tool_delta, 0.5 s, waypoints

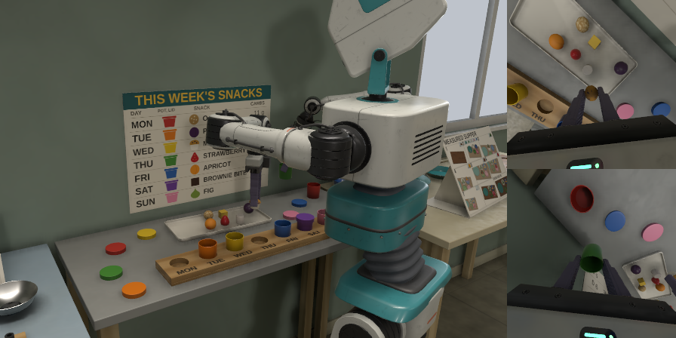R 135 502 1656, -35 94 7, -20 0 -98, 52. L 17 544 1391, -1 100 1, 20 -1 98, 31. Base. Camera 633, 1 30 95, 100 -2 0

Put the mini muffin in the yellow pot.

R500500500500500500494 L515328476501499500496
